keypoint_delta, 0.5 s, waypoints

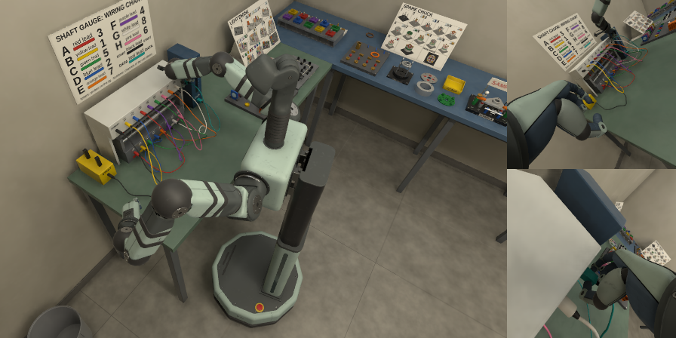R -234 1029 1301, -8 99 8, 45 -4 89, 6, tips 13 26 90, 16 51 92, 5 38 53, -8 37 46. L -291 1004 575, 10 91 40, 40 33 -85, 13, tips 14 -21 90, 14 -58 91, 5 -36 63, -8 -34 56. Base. Camera 2106, 7 79 62, 100 -8 0

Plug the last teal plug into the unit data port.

R502500496503500505497500495t505515493i502485490m500500500r500500500 L498501501500500499500500499t500501500i500500500m500500500r500500499 B500500501
